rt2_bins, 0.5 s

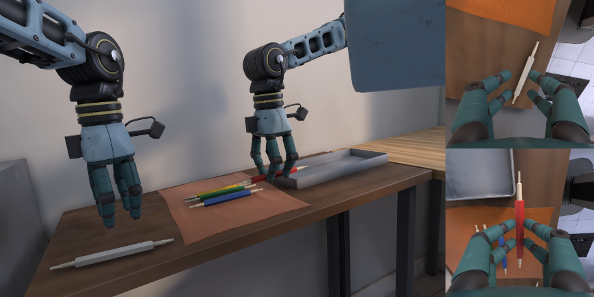R 378 -19 60, -1 -1 -100, -99 16 1, 10, tips 19 -13 130, 19 13 131, -19 13 131, -19 -13 131. L 387 290 70, 0 0 -100, -100 -6 0, 25, tips 19 21 131, 19 -21 131, -19 -21 131, -19 21 131. Base. Camera -17 326 216, 85 -49 -18, -51 -85 -11

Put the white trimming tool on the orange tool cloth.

0 142 180 128 128 128 128 255 128 128 128 128 128 128 128 128 128 128 128 128 127 137 127 126 128 99 197 128 128 128 128 128 128 128 128 128 128 128 128 128 128 128
